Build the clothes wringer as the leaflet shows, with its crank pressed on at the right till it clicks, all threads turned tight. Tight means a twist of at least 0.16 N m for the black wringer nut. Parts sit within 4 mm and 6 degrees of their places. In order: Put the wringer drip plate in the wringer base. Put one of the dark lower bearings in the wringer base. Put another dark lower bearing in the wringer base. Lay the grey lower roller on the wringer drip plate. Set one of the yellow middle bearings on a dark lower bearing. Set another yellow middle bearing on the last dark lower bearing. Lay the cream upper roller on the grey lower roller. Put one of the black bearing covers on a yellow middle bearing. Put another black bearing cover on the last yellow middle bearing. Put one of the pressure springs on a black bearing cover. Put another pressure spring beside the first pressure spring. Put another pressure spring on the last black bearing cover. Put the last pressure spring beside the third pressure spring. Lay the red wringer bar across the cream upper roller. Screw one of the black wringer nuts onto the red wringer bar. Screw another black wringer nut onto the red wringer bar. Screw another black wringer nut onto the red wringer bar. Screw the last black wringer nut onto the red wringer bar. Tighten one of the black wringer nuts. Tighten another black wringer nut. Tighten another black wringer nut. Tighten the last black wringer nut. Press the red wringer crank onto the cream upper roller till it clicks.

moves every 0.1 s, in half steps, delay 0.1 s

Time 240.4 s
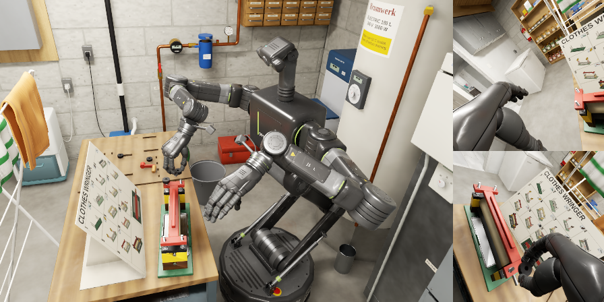C533 R465673488501600500429501429019t515527624i524561626m506561625r490543556l478542551e453629581 L505650415474594477570534563096t515512623i521394624m504394625r487393622l472396602e604642417

R509518495498498501500e504502476
R503516501e502504487
R500514504
R500516504
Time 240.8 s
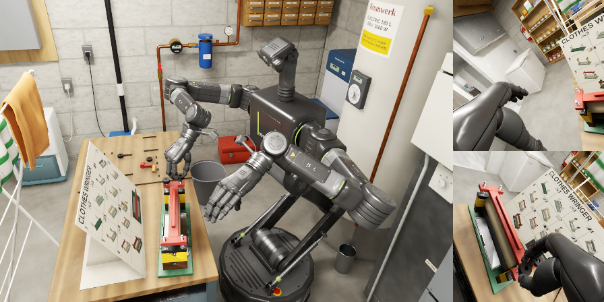C533 R466676486501600500430500429019t515527624i524561626m506561625r490543556l478542551e453630580 L505650415474594477570534563096t515512623i521394624m504394625r487393622l472396602e604642417

R500514504
R502510503
hold
hold
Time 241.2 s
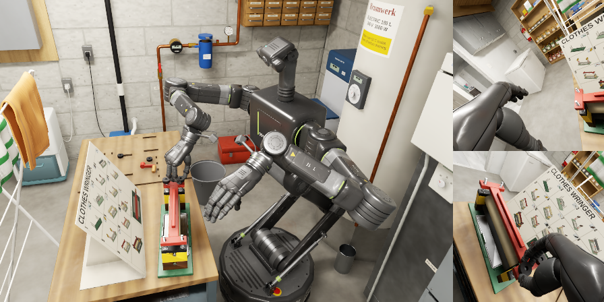C533 R466679487501600500430500429019t515527624i524561626m506561625r490543556l478542551e453631580 L505650415474594477570534563096t515512623i521394624m504394625r487393622l472396602e604642417

hold
R501498502t500509498i499496499m500496498
R501496502t501500500i500499500m500499500
Rt500499500i500501500m500501500
Rt500499500i500502500m500502500
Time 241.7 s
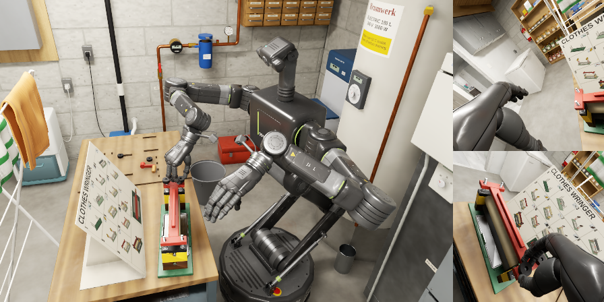C533 R466678486501600500430500429021t515526624i524562626m506562626r490543556l478542551e453631580 L505650415474594477570534563096t515512623i521394624m504394625r487393622l472396602e604642417

Rt500499500i500502500m500502500
R500496504t500498500i500503500m500503500
R500476504t500494500i500508500m500508500r500498504l500498503
R497456507500502500500t500498500i500504500m500504500l500499503
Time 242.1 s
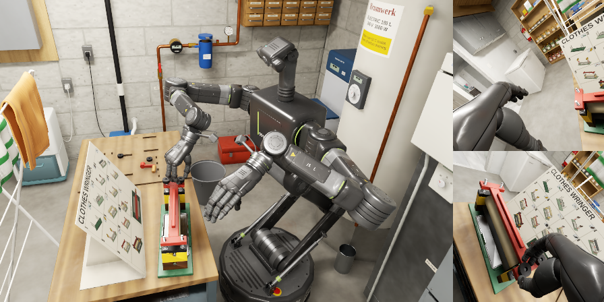C533 R466678486501600500430500429026t515524624i524565626m506565626r490543556l478542551e453631580 L505650415474594477570534563096t515512623i521394624m504394625r487393622l472396602e604642417

R491454515500504500500t500495500i500508500m500508500r500497505l500499503
R481466526500506500500t500498500r500499505l501499505
R469480538500508500500t500499500
R456492548500512500500r500500504
